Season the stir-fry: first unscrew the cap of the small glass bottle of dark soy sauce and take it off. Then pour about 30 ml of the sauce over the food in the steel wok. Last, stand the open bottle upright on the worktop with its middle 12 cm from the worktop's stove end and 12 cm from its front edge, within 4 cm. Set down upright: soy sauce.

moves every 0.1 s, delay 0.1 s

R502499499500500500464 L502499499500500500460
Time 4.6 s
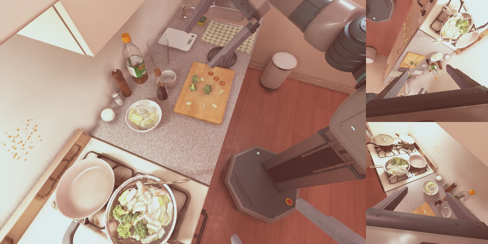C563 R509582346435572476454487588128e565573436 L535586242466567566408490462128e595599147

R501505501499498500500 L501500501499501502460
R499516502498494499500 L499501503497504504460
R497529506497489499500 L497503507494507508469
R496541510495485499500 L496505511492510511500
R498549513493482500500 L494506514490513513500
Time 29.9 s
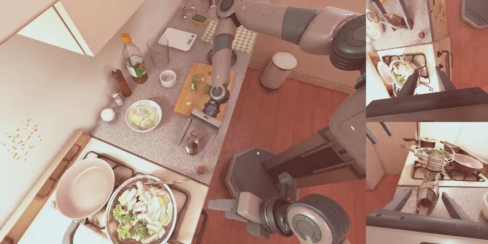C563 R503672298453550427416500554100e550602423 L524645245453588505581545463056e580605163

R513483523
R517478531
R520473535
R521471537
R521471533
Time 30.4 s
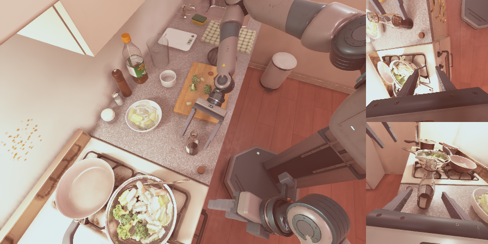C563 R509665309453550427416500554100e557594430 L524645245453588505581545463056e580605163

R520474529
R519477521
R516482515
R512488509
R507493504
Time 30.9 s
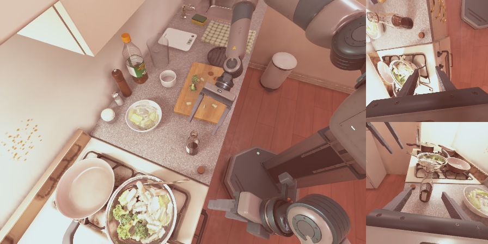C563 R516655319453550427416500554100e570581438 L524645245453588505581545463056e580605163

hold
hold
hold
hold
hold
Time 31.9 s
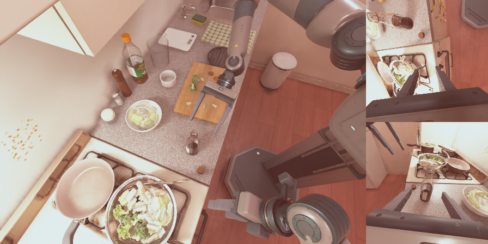C563 R517654319453550427416500554100e571579439 L524645245453588505581545463056e580605163

hold
hold
hold
hold
hold
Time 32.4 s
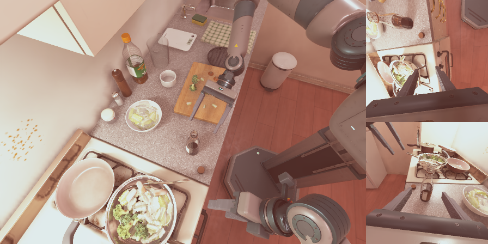C563 R517654319453550427416500554100e571579439 L524645245453588505581545463056e580605163

done
